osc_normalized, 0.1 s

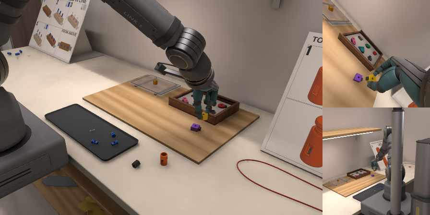R 472 -262 828, -1 1 -100, 100 -1 -1, 10, tips 13 23 104, 13 53 105, 6 38 52. Base. Camera -45 -607 1165, 64 61 -47, 70 -72 1

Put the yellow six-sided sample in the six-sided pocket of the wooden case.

[0.040, 0.013, 0.000, 0.007, 0.010, -0.218, 1.00, 0.000, 0.000, 0.000, 0.000, 0.000, 0.000, 0.000, 0.000, 0.000, 0.000, 0.000, 0.000]
